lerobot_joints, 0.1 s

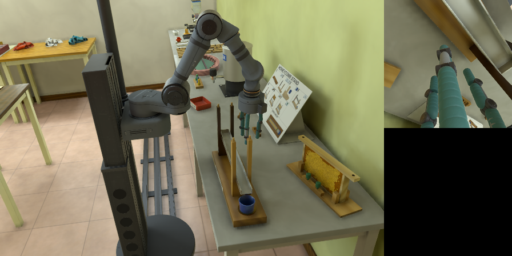R joints 31 -22 22 125 -4 40 64, 482 -113 160, -2 6 -100, -100 -2 2, 59. Torso joints 782. Base. Camera 169 -1244 865, 6 87 -49, 99 -10 -7
{"j1.pos": 31.5, "j2.pos": -21.7, "j3.pos": 22.3, "j4.pos": 125.0, "j5.pos": -4.1, "j6.pos": 39.9, "j7.pos": 63.9, "grip.pos": 46, "t1.pos": 782.5, "forward.pos": 0.0, "left.pos": 0.0, "turn_left.pos": 0.0}

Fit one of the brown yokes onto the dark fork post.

{"j1.pos": 25.4, "j2.pos": -22.1, "j3.pos": 26.9, "j4.pos": 122.2, "j5.pos": -3.4, "j6.pos": 36.2, "j7.pos": 71.3, "grip.pos": 41, "t1.pos": 782.5, "forward.pos": 0.0, "left.pos": 0.2, "turn_left.pos": 0.0}
